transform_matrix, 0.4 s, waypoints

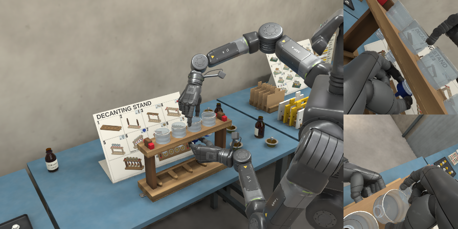R 499 -99 261, 0 0 -100, -2 100 0, 44, tips 15 6 124, 15 87 125, 7 44 73, -10 41 62, -22 39 57. L 493 -98 165, 75 -67 -2, -67 -75 -2, 14, tips 16 -26 124, 16 -66 125, 6 -45 63, -10 -43 56, -22 -42 51. Base. Camera 1 1025 910, 42 -79 -45, -89 -45 -4
right matrix: -1.000 -0.023 0.001 0.499 -0.023 1.000 0.004 -0.099 -0.001 0.004 -1.000 0.261; gripper: 0.044; thumb: 0.015 0.006 0.124; index: 0.015 0.087 0.125; middle: 0.007 0.044 0.073; ring: -0.010 0.041 0.062; little: -0.022 0.039 0.057
left matrix: 0.005 -0.666 0.746 0.493 -0.025 -0.746 -0.666 -0.098 1.000 -0.015 -0.021 0.165; gripper: 0.014; thumb: 0.016 -0.026 0.124; index: 0.016 -0.066 0.125; middle: 0.006 -0.045 0.063; ring: -0.010 -0.043 0.056; little: -0.022 -0.042 0.051
base: 0.000 0.000 0.000

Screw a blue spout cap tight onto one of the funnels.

right matrix: -0.822 -0.570 0.005 0.499 -0.570 0.822 -0.004 -0.099 -0.002 -0.006 -1.000 0.275; thumb: 0.015 0.005 0.124; middle: 0.007 0.044 0.074; ring: -0.010 0.041 0.065; little: -0.021 0.039 0.060
left matrix: 0.005 -0.666 0.746 0.493 -0.026 -0.746 -0.666 -0.097 1.000 -0.016 -0.021 0.165; gripper: 0.000; thumb: 0.017 -0.046 0.119; index: 0.018 -0.048 0.118; little: -0.022 -0.042 0.050
base: 0.001 0.000 0.000
